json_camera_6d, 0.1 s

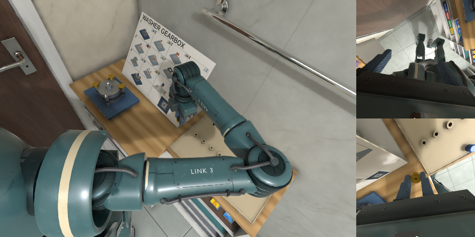R 8 -1 690, -7 57 82, 44 75 -48, 23. L -608 -132 310, -8 57 82, 100 3 7, 110. Base. Camera 679, 8 -57 -82
{"right": {"position": [0.008, -0.001, 0.690], "rotation": [0.893, -0.329, 0.308, 0.445, 0.755, -0.482], "gripper": 0.023}, "left": {"position": [-0.608, -0.132, 0.310], "rotation": [-0.019, -0.822, 0.569, 0.997, 0.028, 0.075], "gripper": 0.110}, "base": [0.000, 0.000, 0.000]}

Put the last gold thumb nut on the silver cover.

{"right": {"position": [-0.044, -0.023, 0.692], "rotation": [0.812, -0.441, 0.382, 0.579, 0.696, -0.425], "gripper": 0.013}, "left": {"position": [-0.608, -0.132, 0.310], "rotation": [-0.020, -0.822, 0.570, 0.997, 0.028, 0.074], "gripper": 0.110}, "base": [0.000, 0.000, 0.000]}
